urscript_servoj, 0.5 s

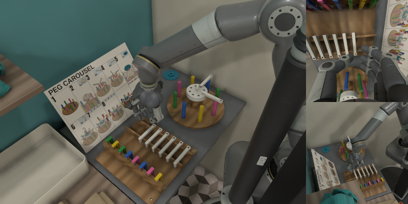R joints -56 20 19 110 -26 55 10, 226 491 118, 5 7 -100, 55 83 9, 17, tips 0 -21 176, 30 19 178, 0 19 178, -30 20 179. Torso joints 678. Base. Camera -388 292 847, 68 20 -71, 24 -97 -4
servoj([-0.9720, 0.3459, 0.3383, 1.9169, -0.4521, 0.9570, 0.1818])
rq_move(226)
set_thumb([0.000, -0.021, 0.176])
set_index([0.030, 0.019, 0.178])
set_middle([0.000, 0.019, 0.178])
set_ring([-0.030, 0.020, 0.179])
set_torso([0.678])
set_base([0.000, 0.000, 0.0000])

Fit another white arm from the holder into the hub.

servoj([-0.9571, 0.4026, 0.3546, 1.9559, -0.4514, 0.8324, 0.1234])
rq_move(227)
set_ring([-0.030, 0.019, 0.178])
set_base([0.000, 0.000, 0.0006])
